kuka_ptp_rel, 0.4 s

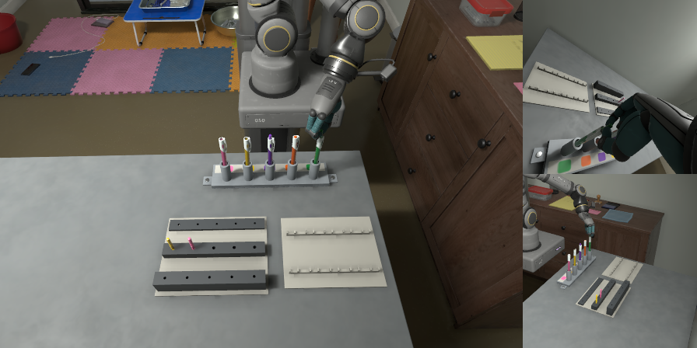R joints -91 -19 -52 135 -66 67 113, 382 78 143, 10 -7 -99, 76 -63 12, 0, tips 14 30 90, 16 45 92, 6 36 59. Torso joints 527. Base. Camera 839 -30 602, -62 -1 -79, 0 100 -2

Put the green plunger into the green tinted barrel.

PTP_REL {A1 0.12, A2 0.79, A3 -0.40, A4 0.44, A5 -0.11, A6 -1.11, A7 0.52}
